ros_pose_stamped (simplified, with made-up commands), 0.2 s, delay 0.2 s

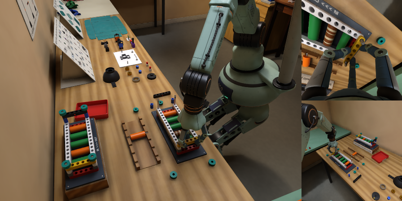R 396 363 62, 0 1 -100, -7 100 1, 29, tips 0 -10 145, 23 16 147, -23 16 147. Base. Camera 647 838 683, -17 -75 -64, -97 25 -3
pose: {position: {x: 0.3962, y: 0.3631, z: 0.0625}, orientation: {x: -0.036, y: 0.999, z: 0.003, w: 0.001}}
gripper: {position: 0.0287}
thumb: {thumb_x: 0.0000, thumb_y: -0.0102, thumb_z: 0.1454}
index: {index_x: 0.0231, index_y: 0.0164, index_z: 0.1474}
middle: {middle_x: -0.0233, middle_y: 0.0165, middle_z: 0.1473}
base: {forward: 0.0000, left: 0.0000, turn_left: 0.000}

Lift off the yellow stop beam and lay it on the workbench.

pose: {position: {x: 0.3962, y: 0.3621, z: 0.0653}, orientation: {x: -0.036, y: 0.999, z: 0.001, w: 0.000}}
gripper: {position: 0.0141}
thumb: {thumb_x: 0.0000, thumb_y: 0.0007, thumb_z: 0.1413}
index: {index_x: 0.0232, index_y: 0.0120, index_z: 0.1467}
middle: {middle_x: -0.0225, middle_y: 0.0112, middle_z: 0.1467}
base: {forward: 0.0000, left: 0.0001, turn_left: 0.000}
